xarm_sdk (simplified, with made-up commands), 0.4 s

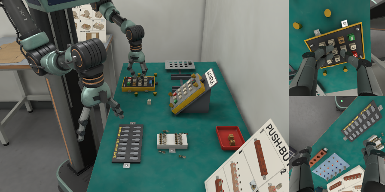R 476 -204 202, 0 0 -100, 0 100 0, 126, tips 0 -75 146, 12 74 147, -12 74 147. L 145 271 66, 0 0 -100, -93 -37 0, 16, tips 0 17 146, 12 -16 146, -12 -16 147. Base. Camera 1002 -523 679, -60 59 -54, 72 70 -4
right.set_servo_cartesian([476.3, -203.7, 202.3, -180.0, -0.1, 180.0])
right.set_gripper_position(850)
right.move_thumb(0.0, -74.9, 145.6)
right.move_index(11.5, 73.7, 146.7)
right.move_middle(-11.5, 73.7, 146.7)
left.set_servo_cartesian([144.8, 271.2, 66.3, 180.0, -0.1, -68.5])
left.set_gripper_position(105)
left.move_thumb(0.0, 16.7, 145.7)
left.move_index(11.5, -15.9, 146.5)
left.move_middle(-11.5, -16.1, 146.9)
base.move(0.0, 0.0, 0.0)

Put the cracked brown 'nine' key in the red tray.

right.set_servo_cartesian([476.1, -203.8, 202.4, -179.9, -0.1, 180.0])
left.set_servo_cartesian([144.2, 258.8, 66.1, 180.3, -0.2, -15.7])
left.set_gripper_position(106)
left.move_thumb(0.0, 16.1, 145.5)
left.move_index(11.5, -15.6, 146.5)
left.move_middle(-11.5, -15.4, 146.9)
base.move(0.0, 0.1, 0.0)
